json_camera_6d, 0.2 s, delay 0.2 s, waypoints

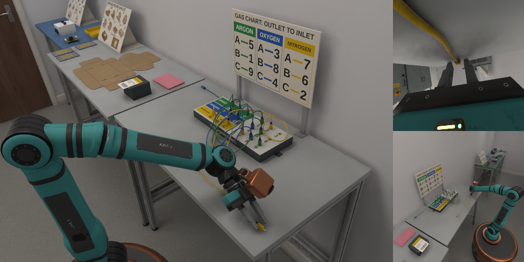R 190 279 1002, 52 82 -24, 81 -39 43, 26. Base. Camera 1717, -8 -81 -57
{"arm": {"position": [0.190, 0.279, 1.002], "rotation": [-0.259, 0.418, 0.871, 0.813, -0.393, 0.430], "gripper": 0.026}, "base": [0.000, 0.000, 0.000]}

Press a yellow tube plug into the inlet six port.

{"arm": {"position": [0.191, 0.281, 1.004], "rotation": [-0.266, 0.417, 0.869, 0.812, -0.390, 0.435], "gripper": 0.000}, "base": [0.000, 0.000, 0.000]}
